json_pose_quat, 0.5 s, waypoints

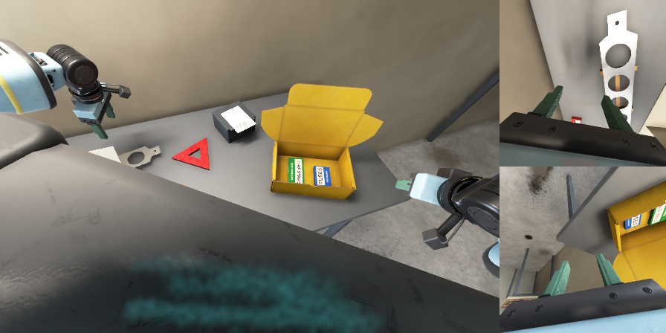R 449 -250 170, 58 1 -82, -1 100 0, 50. L 393 612 121, 1 25 -97, -92 -38 -10, 73. Base. Head 21 56. Camera 112 25 585, 52 20 -83, 35 -94 0
{"right": {"position": [0.449, -0.250, 0.170], "rotation": [0.303, -0.005, 0.953, 0.002], "gripper": 0.050}, "left": {"position": [0.393, 0.612, 0.121], "rotation": [0.105, -0.827, 0.548, 0.066], "gripper": 0.073}, "base": [0.000, 0.000, 0.000], "head": [0.361, 0.979]}

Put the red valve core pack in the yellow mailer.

{"right": {"position": [0.449, -0.250, 0.171]}, "base": [-0.034, 0.043, 0.005]}
